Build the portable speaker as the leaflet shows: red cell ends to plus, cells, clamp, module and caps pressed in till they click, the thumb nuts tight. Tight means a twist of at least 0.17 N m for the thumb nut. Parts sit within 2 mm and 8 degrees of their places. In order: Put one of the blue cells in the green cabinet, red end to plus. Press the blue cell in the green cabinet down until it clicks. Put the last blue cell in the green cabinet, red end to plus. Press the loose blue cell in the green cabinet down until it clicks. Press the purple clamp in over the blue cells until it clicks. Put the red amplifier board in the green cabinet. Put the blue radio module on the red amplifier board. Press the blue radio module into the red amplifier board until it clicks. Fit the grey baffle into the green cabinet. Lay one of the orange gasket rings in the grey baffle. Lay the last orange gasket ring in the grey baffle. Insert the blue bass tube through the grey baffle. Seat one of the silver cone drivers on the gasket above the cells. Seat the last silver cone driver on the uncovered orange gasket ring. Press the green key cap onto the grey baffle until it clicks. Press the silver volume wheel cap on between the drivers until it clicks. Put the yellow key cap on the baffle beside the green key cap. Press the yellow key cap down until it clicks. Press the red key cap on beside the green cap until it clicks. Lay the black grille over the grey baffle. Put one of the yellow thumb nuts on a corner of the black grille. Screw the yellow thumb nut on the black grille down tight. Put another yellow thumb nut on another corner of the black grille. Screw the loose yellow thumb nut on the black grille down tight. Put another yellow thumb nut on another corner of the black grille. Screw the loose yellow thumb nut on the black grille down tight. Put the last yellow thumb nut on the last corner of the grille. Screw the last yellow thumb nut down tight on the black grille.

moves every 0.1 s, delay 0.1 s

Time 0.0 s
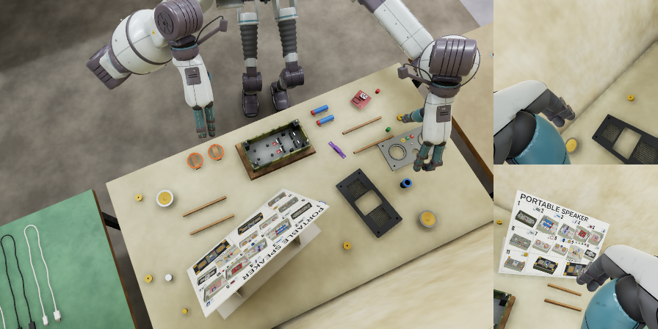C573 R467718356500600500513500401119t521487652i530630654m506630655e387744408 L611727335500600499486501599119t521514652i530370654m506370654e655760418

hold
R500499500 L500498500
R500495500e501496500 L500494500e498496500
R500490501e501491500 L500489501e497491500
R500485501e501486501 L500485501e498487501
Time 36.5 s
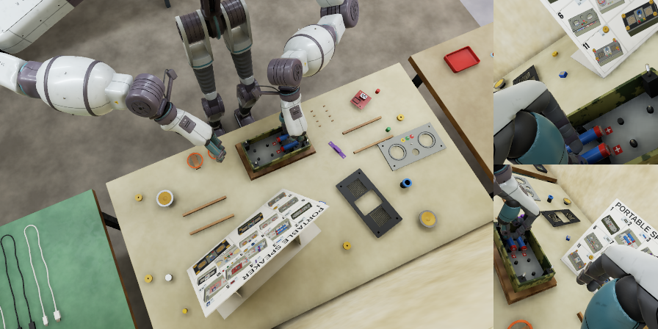C573 R460750343500600500586500449119t521486652i530630654m506630655e325689378 L532783365498600505453495588000t521457654i524431655m508446593e581765478

L500503500t500495500
L500506500t500494500
L500507501t500494498i500505498m500500499
L500505500t501492498i501505499m500500497
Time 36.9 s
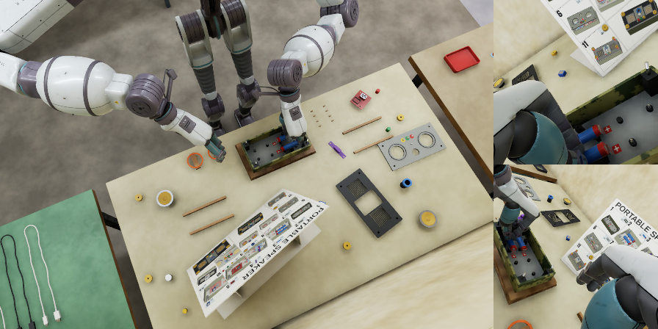C573 R460750343500600500586500449119t521486652i530630654m506630655e325689378 L532785365498600504453495588000t521452654i525436655m508446593e580765478

L500507500t500497499i500499500
L500509500t500493498i500503499m501500500
L500510501t502481493i503520492m501500498
L500511501t502486496i503516495m500500497
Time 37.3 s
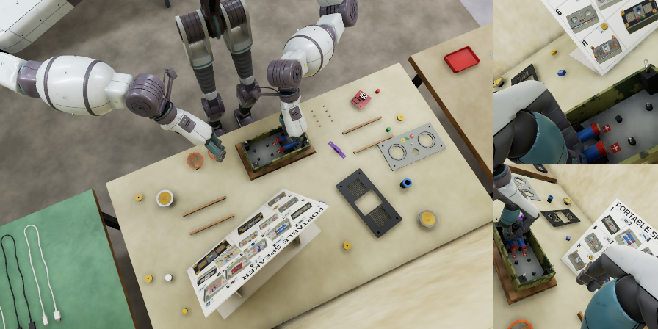C573 R460750343500600500586500448119t521486652i530630654m506630655e325689378 L532786365497600504453495588000t521450653i525435655m509446591e580766479

L500510500t501492498i502511496
L500511501t501493499i502510497
L500512501t501493498
L501512501m500500501
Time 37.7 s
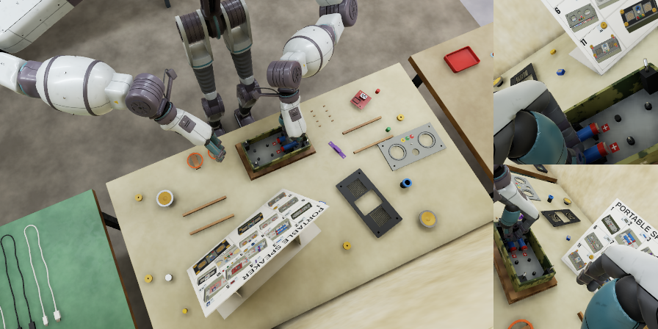C573 R460750343500600500586500449119t521486652i530630654m506630655e326689378 L532787365497600504453495588000t521449653i525434655m508446588e580766479

hold
L501513501500500499500
hold
hold
L501504500
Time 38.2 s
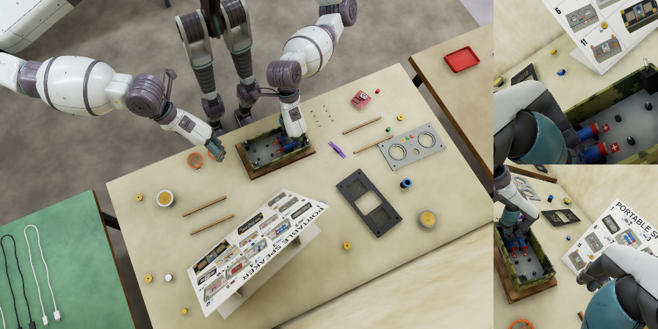C573 R460750343500600500586500448119t521486652i530630654m506630655e325689378 L532787365498600504452496588000t521449653i525435655m508446589e580766479

L500506500
L495505499t500497499i500503499m500500501
L491502498t501493498i501510497
L489502497t502497499i500503499m500500502
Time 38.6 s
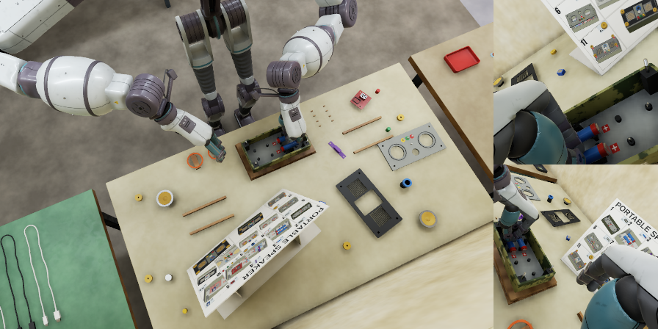C573 R460750343500600500586500449119t521486652i530630654m506630655e326689378 L531786364498600504452495588000t519449653i525435655m508446589e579767478

L490502497t503498500i500502500
L494503498501500499500m500500502
Lt503495499i501505499
Lt503493498i502511496m500500499
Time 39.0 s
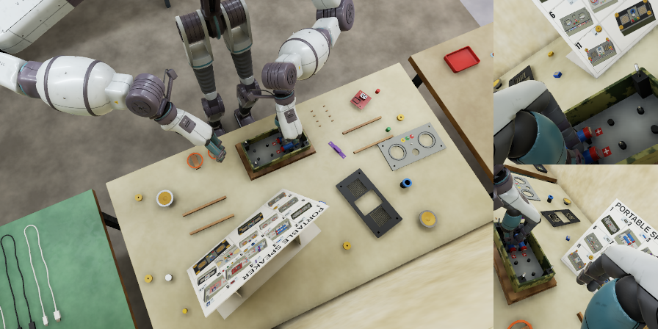C573 R460750343500600500586500449119t521486652i530630654m506630655e325689378 L528786363499600505452495588000t519450653i525434655m508446591e577767476

hold
L498503500t503499500i499500500
L498506501i500498501m500500501
L498508501t503498500m500500502
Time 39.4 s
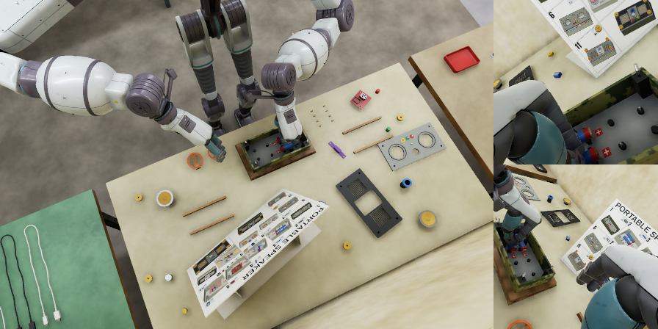C573 R460750343500600500586500448119t521486652i530630654m506630655e325689378 L528786363499600505452495588000t518451653i525436655m508446590e577767476

L499511501t504491497i502512496m500500501
L499512501t504493498i502511496m500500499
L499513501m500500498
L499514501
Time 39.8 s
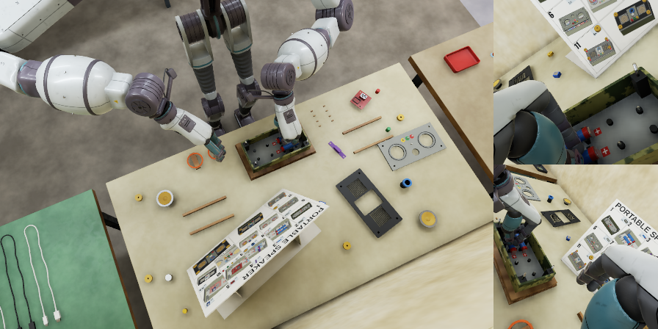C573 R460750343500600500586500448119t521486652i530630654m506630655e325689378 L528787363499600504452496588000t518449653i525434655m508446591e576767476

Lm500500499
L499514501
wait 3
L500500500t504496499i501509497
L500497500t504501500i500503499m500500501
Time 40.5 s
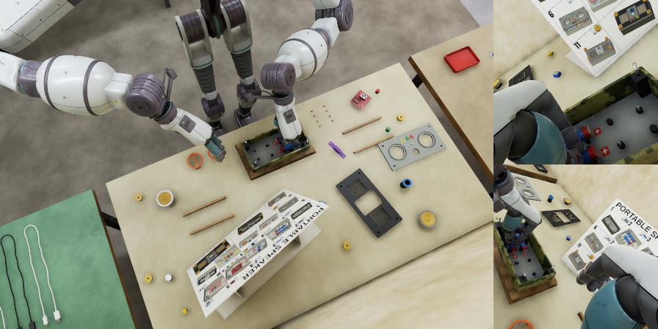C573 R460750344500600500586500449119t521486652i530630654m506630655e325689378 L528787363499600504452496588000t518449652i526434655m508446589e576768476

L500484500t503508501i499495500m500500503
L503469500t502509500i498490500
L518464497i499492500m500500502
L534471494500498500500m500500501e521485495
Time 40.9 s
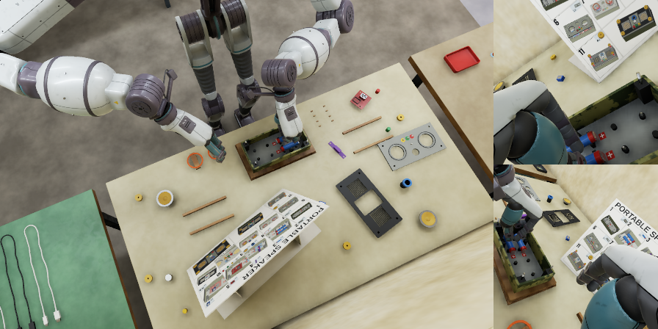C573 R460750343500600500586500448119t521486652i530630654m506630655e325689378 L529778363499600504452496588000t521456653i524428655m508446592e578766472

L547485491499496500500e525485504
L553498490499495500500e523487512
R500502501500500500500 L554506491499494500500e519490515
R500499500 L554504490498493499500e518489514
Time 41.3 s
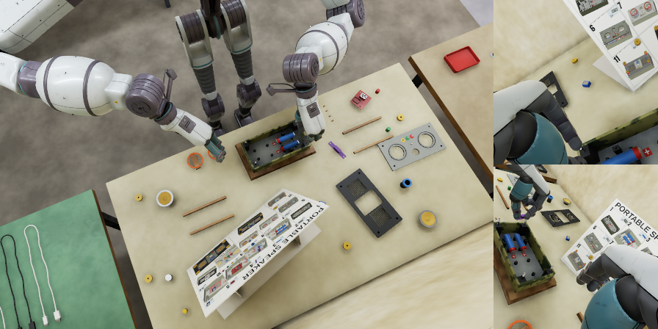C573 R460750343500600500586500449119t521486652i530630654m506630655e325689378 L550772360499600503447496585002t521458653i524426655m508446593e588760476

L553508491499492499500e516489513
L550511490498493499500
L540519492498494499500
L525527496499495499500
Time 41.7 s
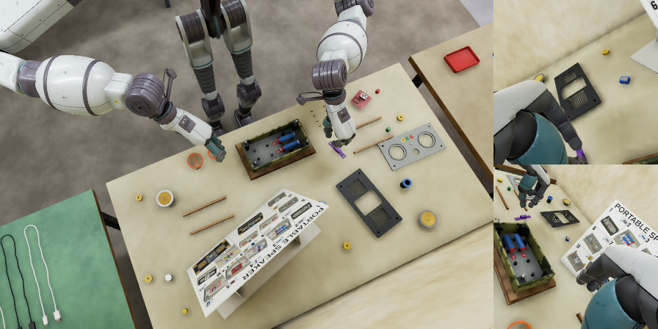C573 R460750343500600500586500448119t521486652i530630654m506630655e325689378 L570774356499600501439499580002t521458653i524426655m508446593e593757480

L511526499499496499500
L502521500
L499513501
hold
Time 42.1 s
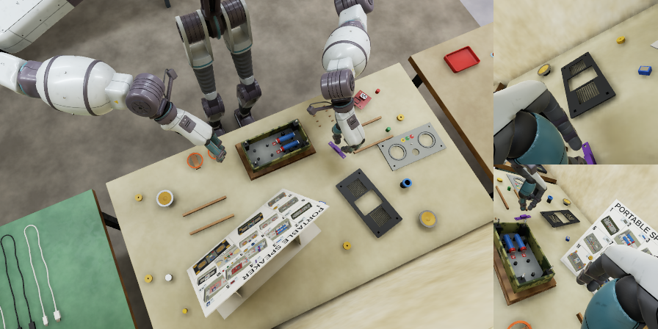C573 R460750343500600500586500448119t521486652i530630654m506630655e325689378 L577785355500600500435500576002t521458653i524426655m508446593e591758484

hold
hold
hold
hold
L500506500t500504501i499496500
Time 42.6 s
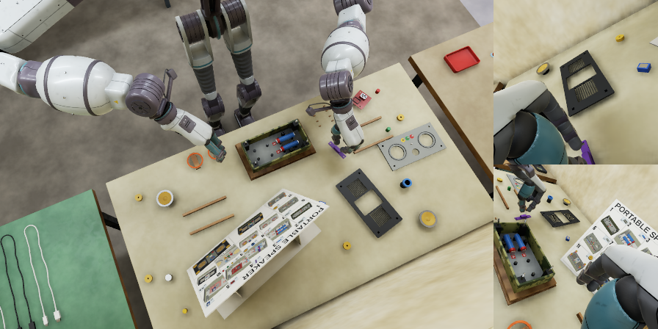C573 R460750343500600500586500449119t521486652i530630654m506630655e325689378 L577786355500600500435500576002t521458653i524426655m508446593e591758484

L500512500499499500500t500507501i498492500
L500515500t500510501i498489500
L500514500t500510500i499490500
L500510500
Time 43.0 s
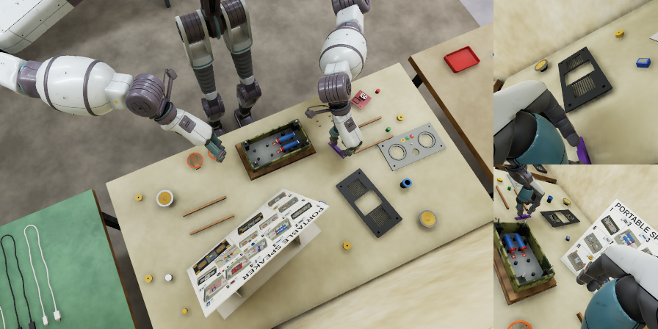C573 R460750343500600500586500448119t521486652i530630654m506630655e325689378 L577791355500600499434501575017t521468654i523415655m508446593e590760486

L499507500
hold
hold
hold
Lt501497500i500502500
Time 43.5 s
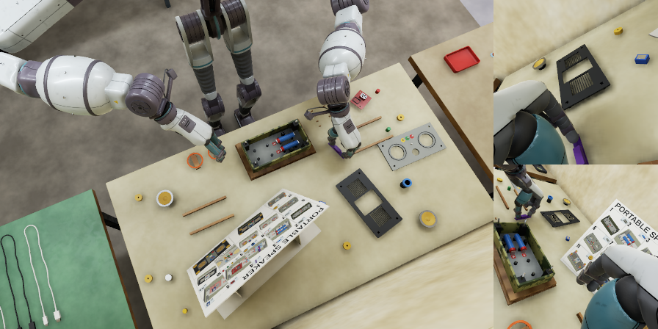C573 R460750343500600500586500448119t521486652i530630654m506630655e325689378 L577792355500600499434501575022t521471653i522413655m508446593e589760486

Lt500494500i500506500
hold
Lt500495500i501507500
L500502501t500501500i500504500
Lt501497499i501506499m500500499
